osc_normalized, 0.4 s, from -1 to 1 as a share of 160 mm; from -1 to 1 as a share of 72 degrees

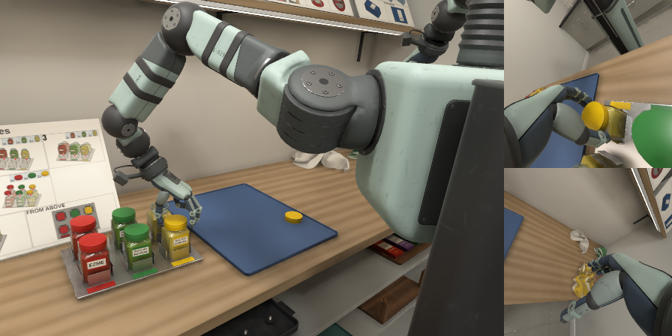R 462 -103 396, 0 0 -100, 100 0 0, 81, tips 13 -10 103, 18 89 104, 3 90 105, -11 90 102. L 299 447 92, -1 -1 -100, 9 100 -1, 60, tips 13 -3 104, 20 -75 105, 5 -75 105, -8 -34 55. Base. Camera -428 333 485, 94 -6 -33, -4 -100 7

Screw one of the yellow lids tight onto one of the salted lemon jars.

[-0.004, 0.001, 0.001, 0.000, 0.000, 0.000, -1.00, 0.000, 0.000, 0.000, 0.000, 0.000, 0.000, 0.000, 0.000, 0.000, 0.000, 0.000, 0.000, 0.001, 0.004, 0.010, 0.001, 0.002, 0.247, 0.19, 0.000, -0.033, 0.000, 0.000, 0.040, 0.000, 0.003, 0.039, 0.000, 0.000, 0.000, 0.000, 0.000, 0.000, 0.000]
